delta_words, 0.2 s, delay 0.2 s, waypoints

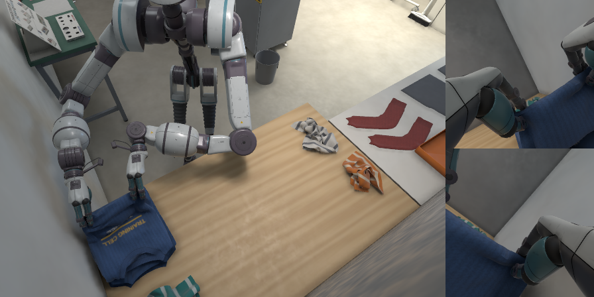R -509 1002 353, 11 76 -64, 33 -63 -70, 3, tips 23 39 154, 29 63 155, 6 63 156. L -342 1003 460, 4 76 -64, -26 63 73, 5, tips 19 -39 154, 35 -63 155, 4 -65 157. Base. Camera 1971, 0 83 56, 100 0 0

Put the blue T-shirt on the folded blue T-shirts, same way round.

R left 12 down 28 away 20 tipaway 1 close 3t502533488i499479491m500490494 L left 12 down 27 away 19 tipaway 1 close 4t506467488i493519491m502514493 B500500500
